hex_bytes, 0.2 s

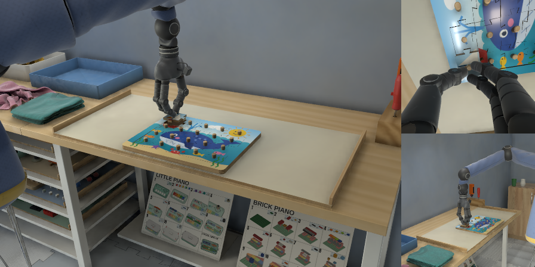R -109 506 1257, 0 100 0, -69 0 -72, 1, tips 0 -12 176, 15 14 178, -15 9 177. Camera 570, -2 43 90, 100 4 0

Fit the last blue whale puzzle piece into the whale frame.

7FE7F78407FC7FD832FFF800800800800800800800800800
